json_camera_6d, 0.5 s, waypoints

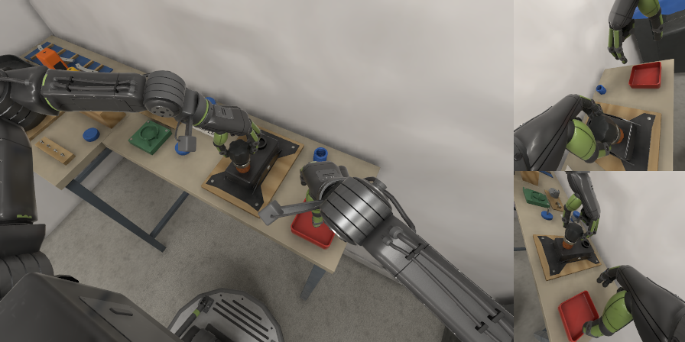R 112 59 547, 9 51 86, -8 -85 51, 76, tips 15 1 125, 24 93 126, 6 92 125, -10 40 66, -21 39 59. L -42 -50 646, 8 52 85, -96 26 -7, 43, tips 14 -17 124, 25 -75 126, 5 -75 125, -10 -40 63, -21 -39 57. Base. Camera 664, -8 -51 -85
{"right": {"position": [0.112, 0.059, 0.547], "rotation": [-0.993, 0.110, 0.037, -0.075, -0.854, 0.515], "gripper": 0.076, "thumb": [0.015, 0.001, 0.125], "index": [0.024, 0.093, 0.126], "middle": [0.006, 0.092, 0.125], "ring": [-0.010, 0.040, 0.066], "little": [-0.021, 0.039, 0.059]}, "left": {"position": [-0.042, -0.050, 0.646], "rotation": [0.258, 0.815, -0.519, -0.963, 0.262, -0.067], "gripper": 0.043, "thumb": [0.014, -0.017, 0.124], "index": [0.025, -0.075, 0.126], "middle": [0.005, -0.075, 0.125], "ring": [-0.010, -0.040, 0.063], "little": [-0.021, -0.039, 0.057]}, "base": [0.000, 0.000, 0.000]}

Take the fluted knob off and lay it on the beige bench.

{"right": {"position": [0.112, 0.059, 0.547], "rotation": [-0.993, 0.110, 0.037, -0.075, -0.854, 0.515], "gripper": 0.076, "thumb": [0.015, 0.001, 0.125], "index": [0.024, 0.093, 0.126], "middle": [0.006, 0.092, 0.125], "ring": [-0.010, 0.040, 0.066], "little": [-0.021, 0.039, 0.059]}, "left": {"position": [-0.041, -0.050, 0.647], "rotation": [0.923, 0.287, -0.256, -0.377, 0.805, -0.458], "gripper": 0.028, "thumb": [0.018, -0.037, 0.120], "index": [0.023, -0.064, 0.123], "middle": [0.005, -0.064, 0.122], "ring": [-0.010, -0.040, 0.057], "little": [-0.021, -0.040, 0.053]}, "base": [0.000, 0.000, 0.000]}
